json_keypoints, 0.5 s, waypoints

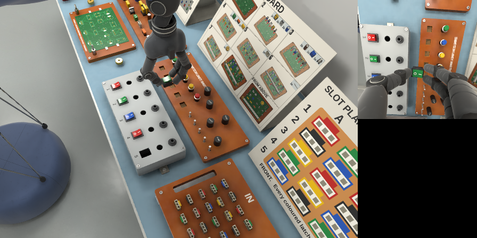R 677 -527 109, 1 1 -100, 99 -12 0, 27, tips 0 -25 176, 15 25 178, -15 24 178. Base. Camera 394 -1055 779, 29 48 -83, 85 -52 1
{"arm": {"points": [675.9, -527.7, 229.2, 653.3, -523.7, 109.2, 699.8, -529.3, 109.4], "thumb": [0.0, -24.8, 176.5], "index": [15.2, 24.9, 177.9], "middle": [-15.2, 24.3, 178.1]}, "base": [0.0, 0.0, 0.000]}

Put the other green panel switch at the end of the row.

{"arm": {"points": [546.5, -654.8, 227.3, 530.5, -651.9, 107.4, 562.5, -655.8, 107.3], "thumb": [0.0, -21.2, 175.2], "index": [15.2, 21.9, 177.2], "middle": [-15.2, 20.4, 177.1]}, "base": [0.0, 0.0, 0.001]}
